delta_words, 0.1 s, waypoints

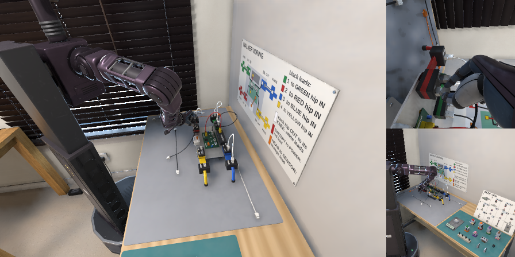R -28 532 751, 69 71 14, -2 -17 98, 1, tips 11 30 104, 15 50 106, 5 38 53, -9 36 47, -18 35 43. Base. Camera 646, -5 60 80, 100 8 0

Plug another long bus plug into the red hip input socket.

R down 9 near 1 tipaway 8 cw 5 tipleft 1 close 1t507520492i502478490m500500501r500500500l501499501 B500500500
